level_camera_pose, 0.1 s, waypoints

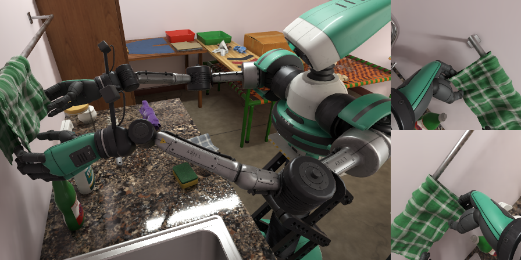R -378 303 552, -42 10 -90, -90 8 43, 30, tips 15 24 124, 21 70 125, 4 68 126, -13 70 121, -28 72 109. L -326 305 393, -90 10 43, 42 -10 90, 31, tips 15 -23 124, 21 -69 125, 4 -69 125, -13 -69 122, -28 -72 109. Base. Camera 826, -1 57 82, 100 1 0
R406576388458510410410508543030t500500500i500500500m500500500r500500500l500500500 L419576348410510543542490590031t500500500i500500500m500500500r500500500l500500500 B500500500

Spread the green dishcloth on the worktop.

R406576388458510410410508543016t500506500i500492500m500490500r500492500l500492500 L418576348410511543542490590018t500494500i500508500m500508500r500510500l500508500
